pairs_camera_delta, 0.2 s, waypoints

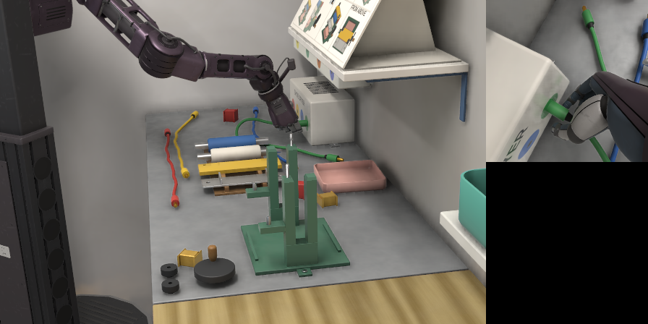R 144 -103 1974, 40 31 86, 28 86 -44, 14, tips 13 21 104, 12 58 105, 6 37 61, -8 35 53, -18 34 48. Base. Camera 1447, -5 -94 -34

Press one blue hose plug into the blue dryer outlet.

position x=-1 y=+0 z=-4 thumb thumb_x=+0 thumb_y=+0 thumb_z=+0 index index_x=+0 index_y=+0 index_z=-1 middle middle_x=+0 middle_y=+0 middle_z=+2 ring ring_x=+0 ring_y=+0 ring_z=+1 little little_x=+0 little_y=+0 little_z=+1 | base forward=+0 left=+0 turn_left=+0.0
